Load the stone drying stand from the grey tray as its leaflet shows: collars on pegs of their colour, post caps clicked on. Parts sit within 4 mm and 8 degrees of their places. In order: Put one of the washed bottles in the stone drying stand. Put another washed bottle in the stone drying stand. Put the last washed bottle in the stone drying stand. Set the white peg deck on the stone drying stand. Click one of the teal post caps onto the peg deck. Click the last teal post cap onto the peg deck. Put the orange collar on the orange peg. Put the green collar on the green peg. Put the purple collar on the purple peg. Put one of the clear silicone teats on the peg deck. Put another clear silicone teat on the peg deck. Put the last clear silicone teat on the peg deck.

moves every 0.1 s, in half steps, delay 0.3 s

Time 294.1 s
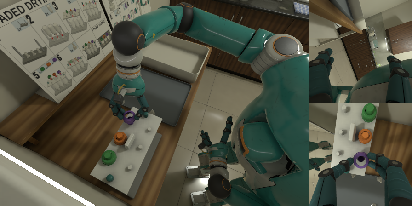C556 R486604310495596473402500519032t500475645i512524646m488525647e529566387 L574647319523513597540408503126t500575645i512426647m488426647e627655233

R500526500
R502518499t500505499i500497499m500495499
R500510500t500502500i500499500m500498500
R500506500t500499500i500501500m500501500
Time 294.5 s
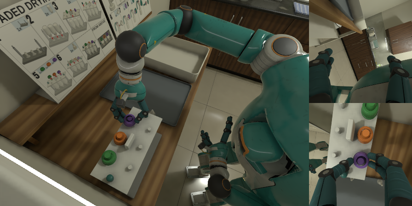C556 R485610310493596471402499519032t500475645i512524646m488525647e530569388 L574647320523513597540408503126t500575645i512426647m488426647e627655233

Rt500498500i500502500m500502500
Rt500497500i500503500m500504500
Rt500496500i500504500m500504500
Rt500494500i500506500m500505500
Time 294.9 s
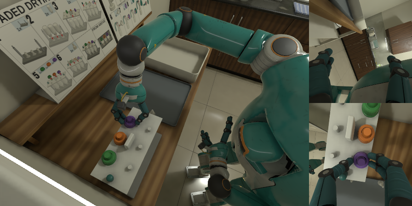C556 R485612310493596471402499519034t500474646i512525647m488526647e530570388 L574647320523513597540408503126t500575645i512426647m488426647e627655233

hold
hold
R497484503
R496468511t500505500i500495500m500495500
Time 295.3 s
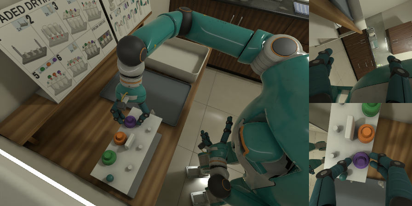C556 R485612310493596471402499519045t500469646i512530647m488531647e530570388 L574647320523513597540408503126t500575645i512426647m488426647e627655233

R495464544494510502500m500494500
R499476579490520503500t500505500i500495500
R514504598488524505500i500499500
R536530595487524503500t500505499i500496499m500496499e590494595
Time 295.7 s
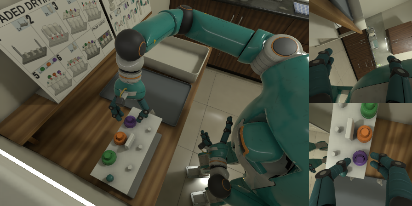C556 R485608312493595471402499520043t500469646i512530647m488530647e530569389 L574647319523513597540408503126t500575645i512426647m488426647e627655233

R550552581487526503500t500502499i500498499m500498499e600490588
R558564566487526503500t500505499i500496499m500495499
R562574550485524504500t500499500i500499500m500500501
R562584534487524503500i500500501m500501501
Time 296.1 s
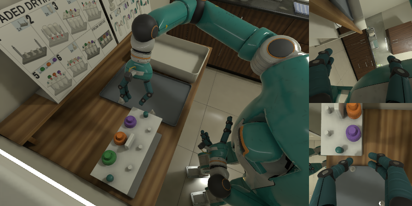C556 R489611332484592465407498538034t500475645i512526646m488525647e544567406 L574647320523513597539408503126t500575645i512426647m488426647e627656233

R551582517490522503500t500498501m500501500
R536574506491516502500
R518554500
R507534499
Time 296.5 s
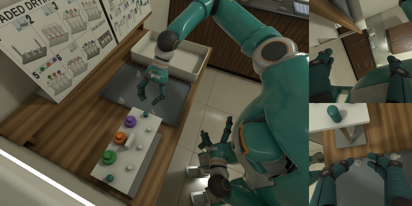C556 R502627341473588461416499555032t500475645i512525646m488524647e564564419 L574647320523513597540408503126t500575645i512426647m488426647e627656233

R502516499500500500500
hold
hold
R498516501
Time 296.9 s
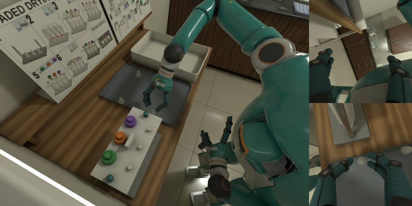C556 R505638341471587460419500559033t500474646i512525647m488524646e568567421 L574647320523513597540408503126t500575645i512426647m488426647e627656233

R498534501
R498548501500502500500
R498550501t500501500
R500542500t500504499i500497499m500498500
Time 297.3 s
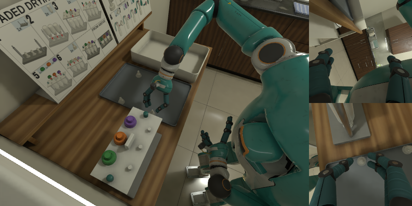C556 R505640341471587460419500559033t500474646i512525647m488524646e568567421 L574647319523513597540408503126t500575645i512426647m488426647e627656233

R500528500t500502500i500498500
R501512502t500503499i500497499
Rt500499500i500499500
R500500500t500499500
